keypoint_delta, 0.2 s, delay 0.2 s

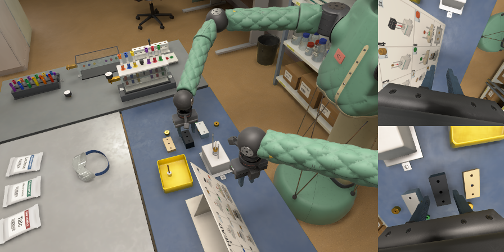R -76 993 892, 0 100 0, -94 0 -33, 57. L 143 825 506, 0 100 0, 94 0 33, 29. Camera 1863, -5 73 68, 100 6 0

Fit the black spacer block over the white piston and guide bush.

R500516499 L500500500500500500500500500
